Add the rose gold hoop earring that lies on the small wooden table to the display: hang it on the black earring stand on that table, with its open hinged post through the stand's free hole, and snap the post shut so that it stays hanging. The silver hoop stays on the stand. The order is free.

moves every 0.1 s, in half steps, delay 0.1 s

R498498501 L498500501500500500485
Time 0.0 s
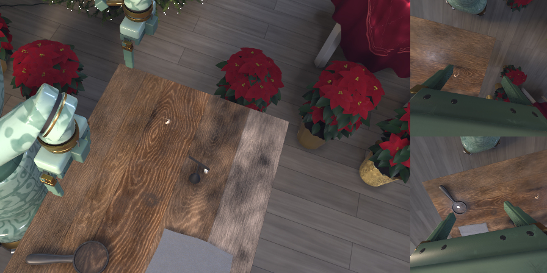C562 R451697328500600500529500596110e392658292 L477711420500600500531500595110e443674482

L502510487498500501500
L509528468497502503460
R500500500 L521546444494504502469
L535560423493506496464
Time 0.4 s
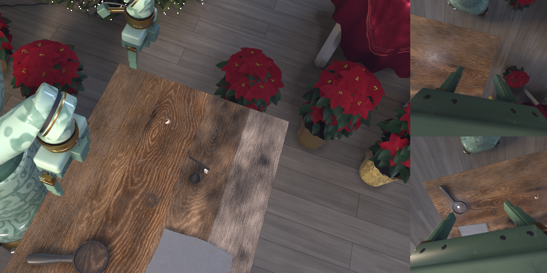C562 R451697328500600500529500596110e391658292 L478715415499600498532502595064e445675480

L551564413490510488500
L564560416490516480500
L568566429492518475500
L563584447496518472500
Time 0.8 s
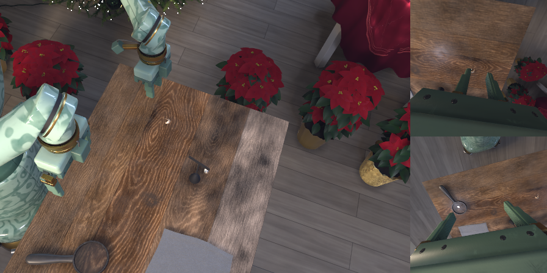C562 R451697328500600500529500596110e392658292 L490728397507599492540505591034e450686466

L548582467497516476500
L528562483497510484500
L514534492497506490500
L504512499
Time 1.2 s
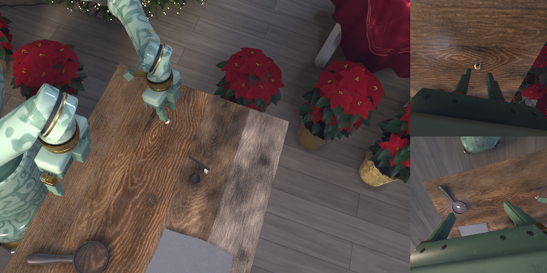C562 R451697328500600500529500596110e392658292 L499744391520597489549500587034e451698459

hold
hold
L500500500
hold
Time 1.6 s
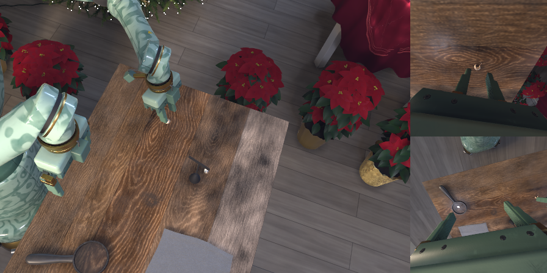C562 R451697328500600500529500596110e392658292 L500744391521597488550500587034e451699460

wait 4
L498496501
hold
hold
L498502501
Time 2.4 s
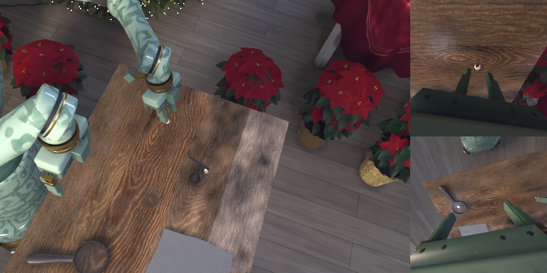C562 R451697328500600500529500596110e392658292 L500744390521597488550500587034e451699459

L499510496
L498520494500502500500
L500528494
L502528493500502500500
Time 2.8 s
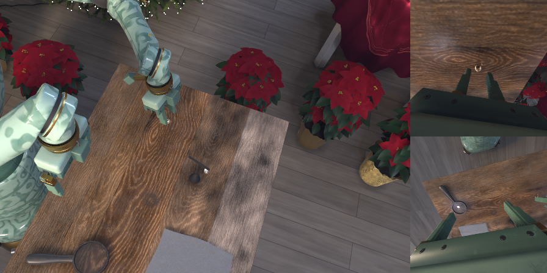C562 R451697328500600500529500596110e392658292 L499747390521597488550500586034e451700459

L503522495
L501512498
hold
hold
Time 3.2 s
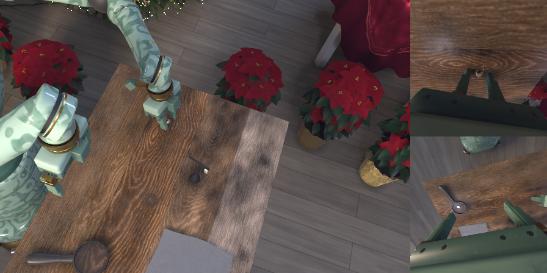C562 R451697328500600500529500596110e392658292 L500751389521597488551500586034e451703457

L500500500500500500466
hold
hold
hold
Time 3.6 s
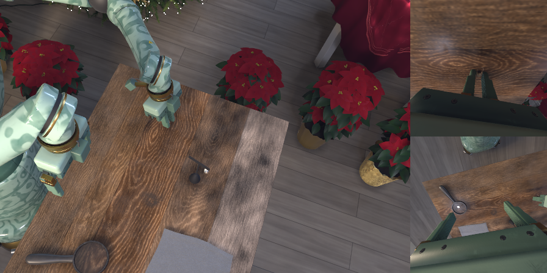C562 R451697328500600500529500596110e392658292 L500751389520597488551500586015e451703457

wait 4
L497480503501504498500
L494462502503510495500
L494456495504526486500
L497462489506542479500
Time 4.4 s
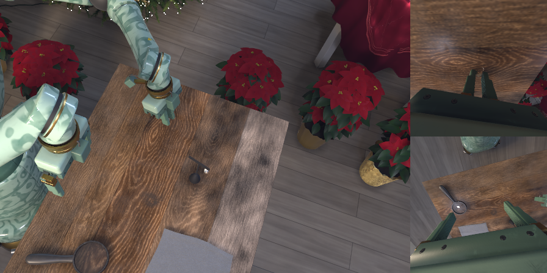C562 R451697328500600500529500596110e392658292 L500748389522597488554498584015e451701458

L501466483511552474500
R502502501500502500492 L502470479514556471500
R521516500505510494500 L501472477514556469500
R542534502509522489487 L501476475515556468500
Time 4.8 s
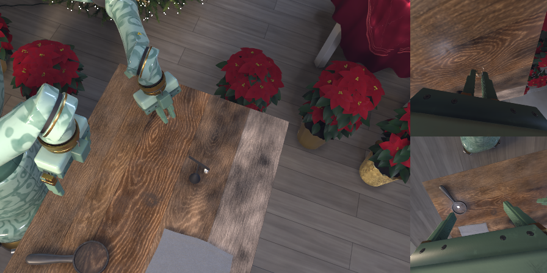C562 R452697328500600500530500595102e392658292 L500740386535592485579480559015e451700460

R559548503516538483500 L501480475517556468500
R569554506523550478489 L502482472519554465500
R571554508528558477500 L502482472521554465500
R571548508533562478489 L501482470523552464500
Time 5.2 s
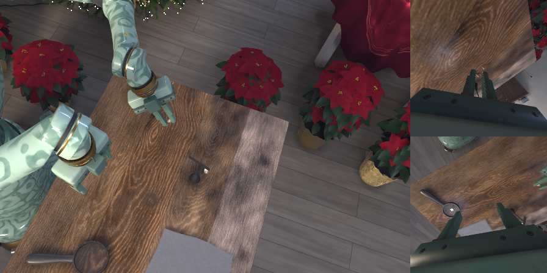C562 R463707329512599509553486584078e395666290 L500736380550584478587454519015e451701460

R566542509539562478500 L502484472524550463500
R562540511542560479490 L504486472526550463500
R555536510547558482500 L503488470526548461500
R553532511550558485491 L503488470528546460500
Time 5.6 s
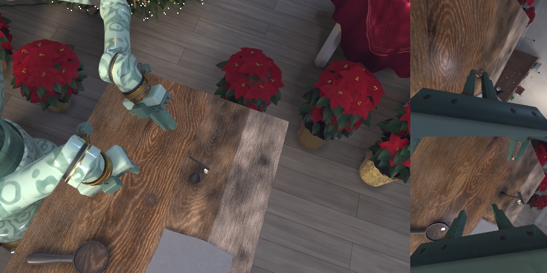C562 R478717331534591525579458545057e395676286 L501732374562573471570432477015e451702460

R552530512555554488500 L503488470529544458500
R550528514558552491489 L505488469529542458500
R548526513559548495500 L505490469531540457500
R546524513561544494490 L505492469533538457500
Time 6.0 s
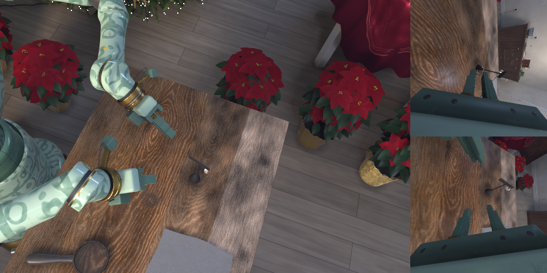C562 R490724334554575539583445491037e394687283 L502730367572559463533425443015e451703459

R546524515565542495500 L505492469534536454500
R544524516568538498495 L507492469534534454500
R545524518569534500500 L511496467534532454500
R548526519570530502500 L511500467534530452500e501490483
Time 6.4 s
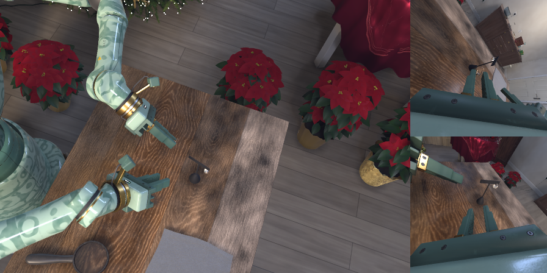C562 R500730337569552550572460443022e395699283 L504729360578544456491438422015e451702456

R548526521568524503500 L512500469532526455500e502490480
R546528522559518503500 L515502473528520462500
R542528521536512502500 L518510476519514473500
R535526521515506500500 L519510480510508484500
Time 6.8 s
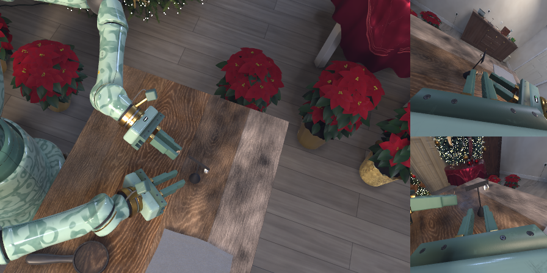C562 R510736341578528557560495420022e398717292 L507729353581529449459467415015e452701452

R519514515 L509508489
L501502496
hold
L498498501
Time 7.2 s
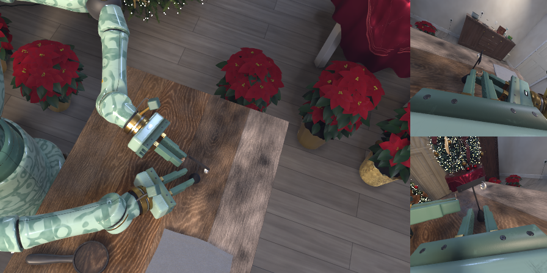C562 R515739344579524556558500419022e401722300 L509731350581526448454474415015e451702449

hold
hold
hold
hold
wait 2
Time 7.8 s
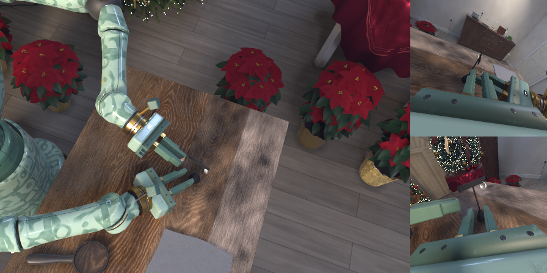C562 R515739344579524556558500418022e401722300 L509731350581526448454474415015e451702449

R498498501
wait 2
R508502506 L502498499
R518506511 L505498496
R522508518 L510500497502500499500
R522508518 L510500497
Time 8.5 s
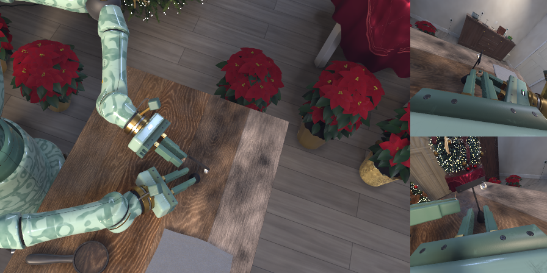C562 R517740346579524556558500419022e402722303 L510731350581526448454474415015e451702448

R517506514 L508498498501502502500
R509502510500500500478 L508498500
R504500505 L509498502
hold
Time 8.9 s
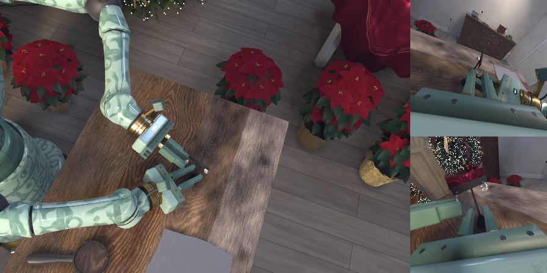C562 R521741349579524557558500419022e406722310 L512731349581527447454474415015e451701447

hold
hold
hold
hold
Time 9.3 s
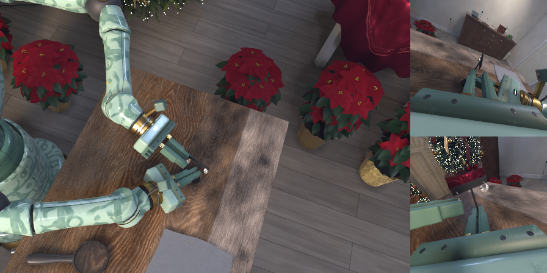C562 R521741349579524556558500419003e406722311 L513731349581527447453474415015e451701447

hold
hold
hold
L501500502500502500500
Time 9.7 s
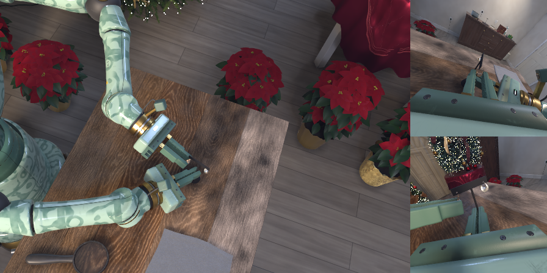C562 R521741349579524556558500419003e406722311 L513731349581527447453474415015e451701447

L501500502498504501500
L501498502
hold
L501498502
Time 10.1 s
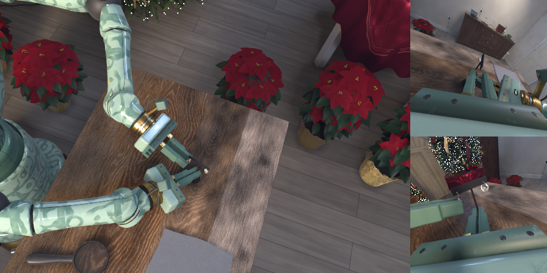C562 R521741349579524556558500419003e406722311 L513731349580527446452473416015e451701448

hold
L501498504
L501498504498500501500
L499498502489498505500
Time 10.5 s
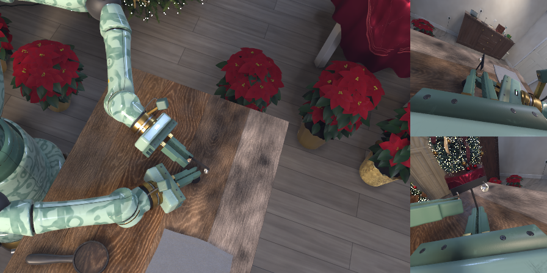C562 R521741349579524556558500419003e406722311 L514731350580527446452473416015e451701448

L498500501479494513500
L498500499472490519500
L498498499468490520500
L497498497470490517500
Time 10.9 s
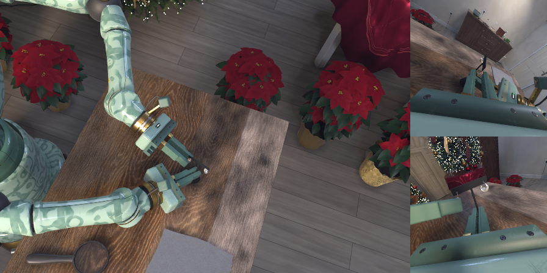C562 R521741349579524556558500419003e406722311 L514731350580526445458458419015e451704449

L499498498475492514500
L499498498486496508500
L498498501495498504500
L498498501
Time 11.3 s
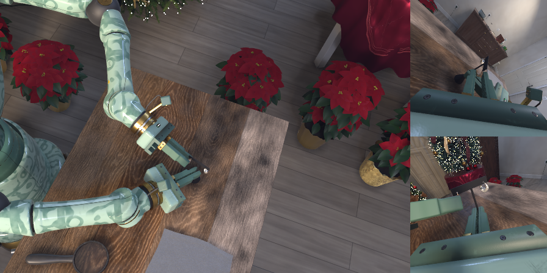C562 R521741349579524556558500419003e406722311 L513731349580525445468440426015e450708449

hold
hold
L499498498509504495500
L499498498517506488500
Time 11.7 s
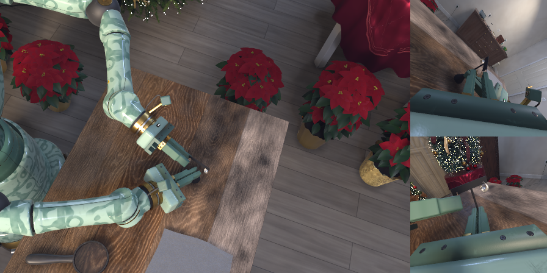C562 R521741349579524556558500419003e406722311 L513731350580525445469440427015e450709449

L498496501526508484500
L501496502532510480500
L501496504533510479500e503464497
L501498502535510479500
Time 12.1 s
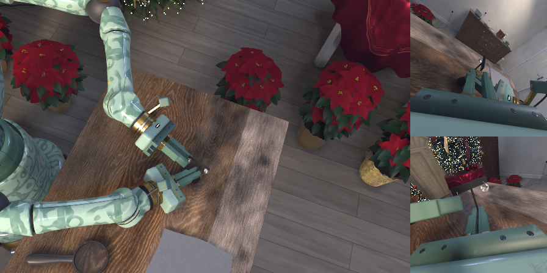C562 R521741349579524556558500419003e406722311 L513730349580526445458458419015e451704449

L501496502535512479500
R500500500 L501496502533512479500
L502494501532510480500
R500502500 L502490501526508482500
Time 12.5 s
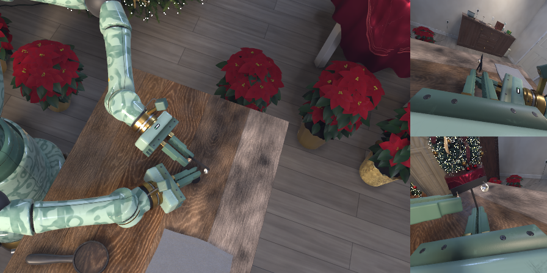C562 R521741349579524556558500419003e406721311 L514730350579527446447487416015e452697448

L502486501515504489500
L502484499
L502486499499500498500
hold
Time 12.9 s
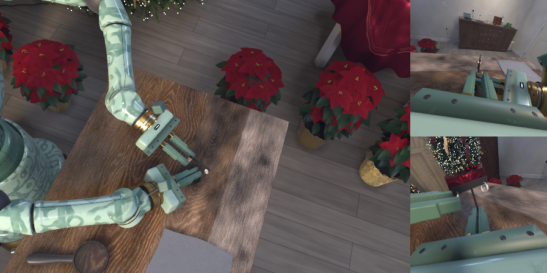C562 R522741348579524556558501418003e406721312 L514729350580528446443503418015e452693447

hold
hold
hold
hold
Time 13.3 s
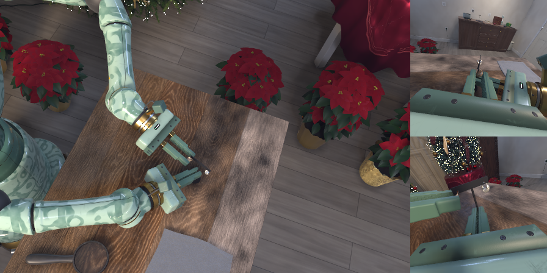C562 R522741348579524556558501418003e406721312 L514729350579528446443503418015e452693447

hold
L500496500
L498498501
R496502501 L499502502
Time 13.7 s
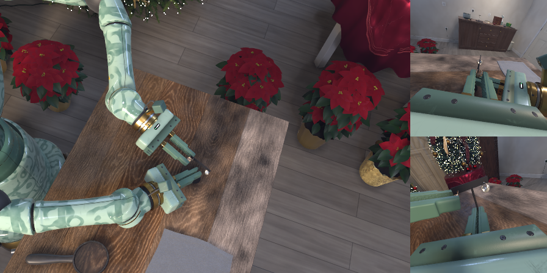C562 R522741348579524556558501418003e406721312 L514729350579528446443503418015e452693447

R496500501 L499502502
hold
R498500501498500501521 L500502500500500500515
hold
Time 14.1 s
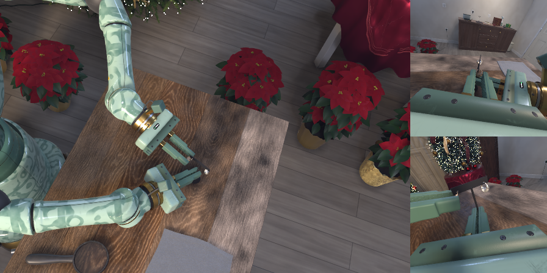C562 R521741348579524556558500418003e406721311 L514729350580527446443503418015e452694447

R498498501
hold
L496498501
L486494508
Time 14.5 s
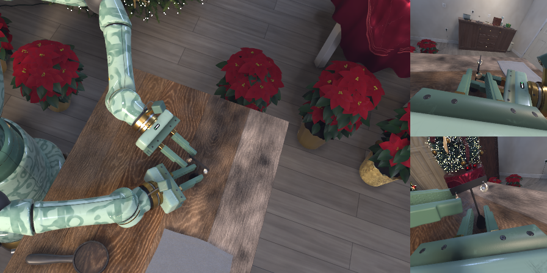C562 R521741348579525556558500418024e406721311 L514729350580527446443503418030e452694447

R498498499 L472488519
R485492492 L453478531
R471488481 L441470539
R454478466501500498500 L446470535
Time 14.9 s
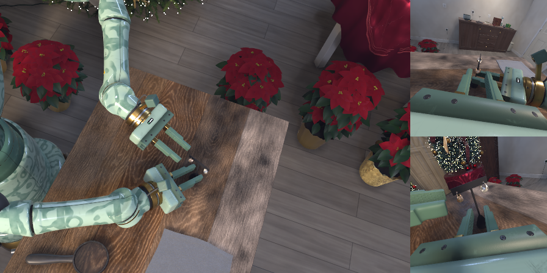C562 R520741348579525556558500418024e405721309 L509727354580527446443503418030e452693453

R442470459e453488408 L463476524e498480528
R447472464500498500500 L480486510
R461476476
R480484489
